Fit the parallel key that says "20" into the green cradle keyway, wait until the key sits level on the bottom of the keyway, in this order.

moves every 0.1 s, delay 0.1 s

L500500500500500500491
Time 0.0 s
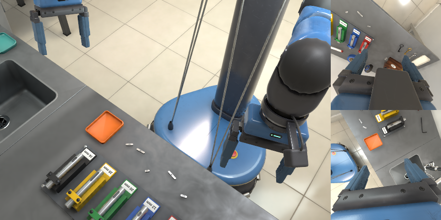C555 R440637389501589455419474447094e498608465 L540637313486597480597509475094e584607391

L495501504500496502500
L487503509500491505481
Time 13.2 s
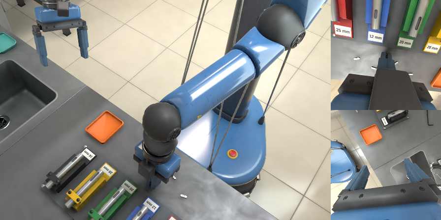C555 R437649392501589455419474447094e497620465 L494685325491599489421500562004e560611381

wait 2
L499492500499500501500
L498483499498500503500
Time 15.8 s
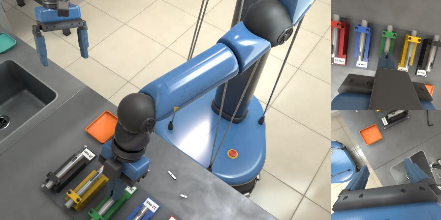C555 R437649392501589455419474447094e497620465 L473675314476592469422500562004e551605378

L500501499505500496500
L500500500506500496500
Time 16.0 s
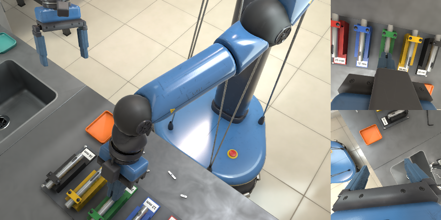C555 R437649392501589455419474447094e497620465 L473675314478593471422501562004e550604377

L500500500506500495500
L500500500506500495500
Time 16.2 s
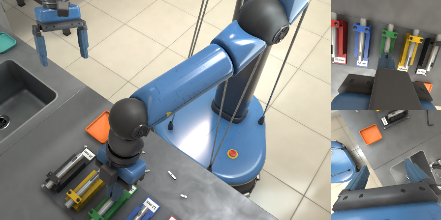C555 R437649392501589455419474447094e497620465 L473676314482595477422500562004e546600374

L500500500505500496500
L500500500504500497500
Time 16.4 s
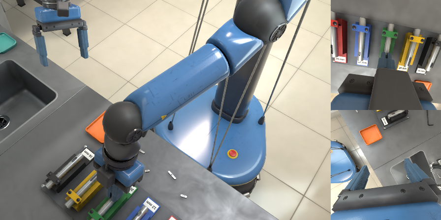C555 R437649392501589455419474447094e497620465 L473676314485597481422500562004e544597371

L501500501503500497500
L501500501503500498500
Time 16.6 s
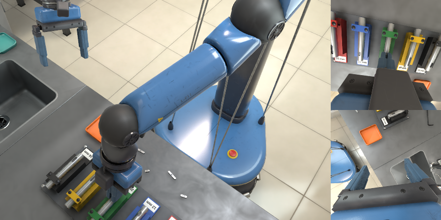C555 R437649392501589455419474447094e497620465 L473676314487598483422500562004e542595370

L500500500502500498500
hold
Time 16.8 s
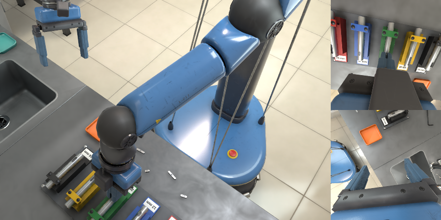C555 R437649392501589455419474447094e497620465 L473676314488598485422500562004e541593368

L500500500
hold
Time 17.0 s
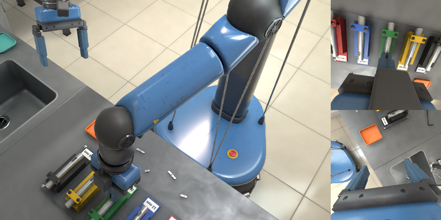C555 R437649392501589455419474447094e497620465 L473676314489598485422501562004e540593368

hold
L500500500500500500516
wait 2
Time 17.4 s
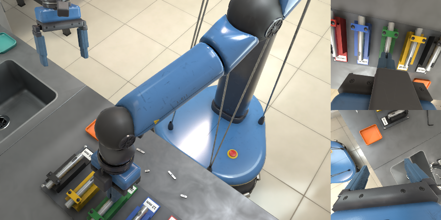C555 R437649392501589455419474447094e497620465 L473676314489598485422500562004e540593368

hold
hold
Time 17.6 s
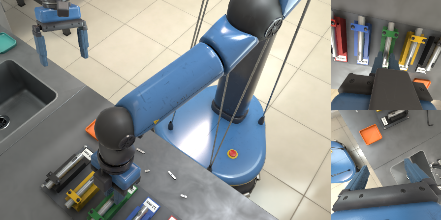C555 R437649392501589455419474447094e497620465 L473676314489598485422501562020e540593368

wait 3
L501491500499500503500
L502482501498500505510
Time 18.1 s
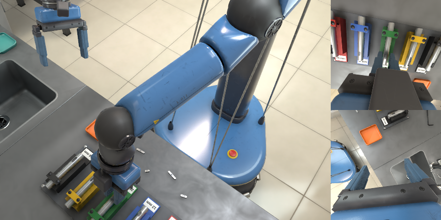C555 R437649392501589455419474447094e497620465 L473675314488598485422500562020e542595369

L505476503496500507500
L507472505494500510520
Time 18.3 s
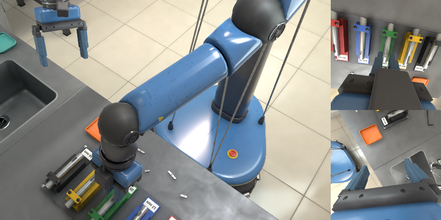C555 R437649392501589455419474447094e497620465 L473671314483597483422498562020e547601373

L510473507494500511500
L511475508494501511519
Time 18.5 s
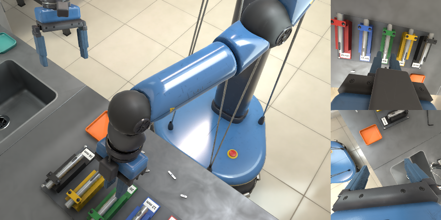C555 R437649392501589455419474447094e497620465 L474666315478595479422495562031e551604376

L510480508495501509500
L508486507496500507500
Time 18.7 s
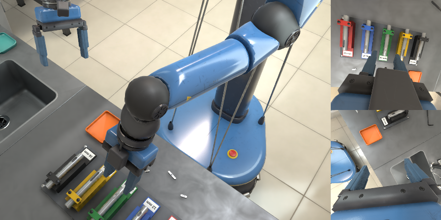C555 R437649392501589455419474447094e497620465 L477660317470592475423492563050e558610381

L504492504498500504500
L501497501
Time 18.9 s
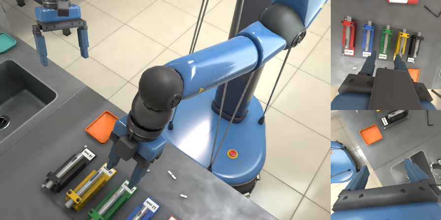C555 R437649392501589455419474447094e497620465 L479657319465589472423490563050e562613384

hold
hold
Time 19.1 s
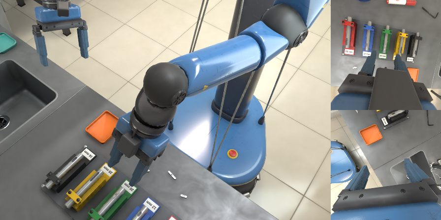C555 R437649392501589455419474447094e497620465 L479656319464589472423489563050e563613385

hold
hold
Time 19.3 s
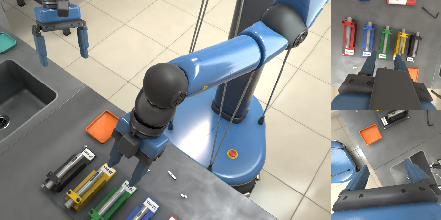C555 R437649392501589455419474447094e497620465 L479656319464589472423489563050e563613384

hold
hold
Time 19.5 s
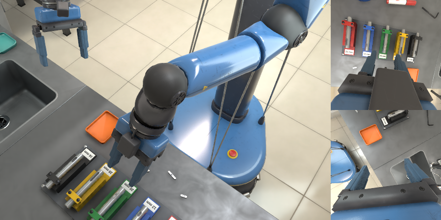C555 R437649392501589455419474447094e497620465 L479656319464589472423489563050e563613384

hold
hold
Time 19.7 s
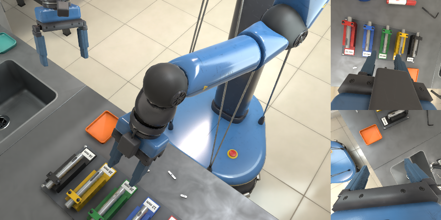C555 R437649392501589455419474447094e497620465 L479656319464589472423489563050e563613384

hold
hold
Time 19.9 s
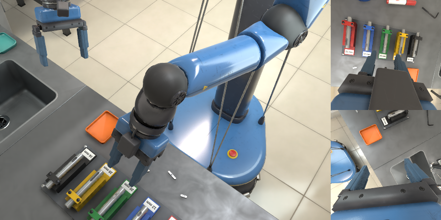C555 R437649392501589455419474447094e497620465 L479656319464589472423489563050e563613384

done
